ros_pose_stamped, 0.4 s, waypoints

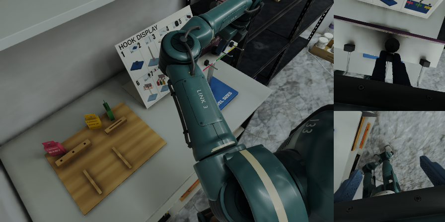R 330 -351 370, -3 2 -100, -37 -93 -1, 110. L 550 8 269, 22 11 -97, 46 -89 0, 13. Base. Camera 3 365 756, 56 -15 -81, -28 -96 -2
right_pose: {position: {x: 0.3304, y: -0.3514, z: 0.3705}, orientation: {x: -0.982, y: 0.186, z: 0.019, w: 0.009}}
right_gripper: {position: 0.1100}
left_pose: {position: {x: 0.5503, y: 0.0080, z: 0.2693}, orientation: {x: -0.964, y: -0.237, z: -0.119, w: 0.030}}
left_gripper: {position: 0.0130}
base: {forward: 0.0000, left: 0.0000, turn_left: 0.000}

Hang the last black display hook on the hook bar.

left_pose: {position: {x: 0.5527, y: 0.0084, z: 0.2605}, orientation: {x: -0.964, y: -0.237, z: -0.119, w: 0.030}}
left_gripper: {position: 0.0000}
base: {forward: 0.0000, left: -0.0001, turn_left: 0.000}
